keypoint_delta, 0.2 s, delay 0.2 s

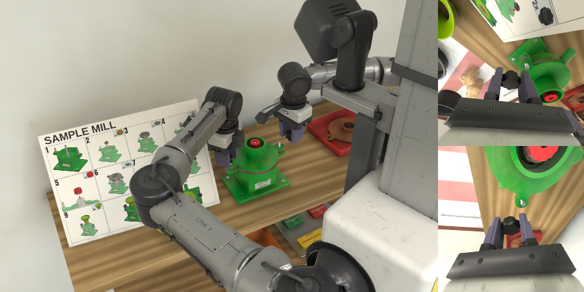R 160 868 1092, 0 100 0, -65 0 76, 31. L -21 868 1001, 0 100 -1, 48 1 88, 31. Base. Camera 1026, -3 64 77, 100 5 0

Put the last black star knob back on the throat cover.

R470504509479500525520500478 L511504531482500477517500529 B500500500
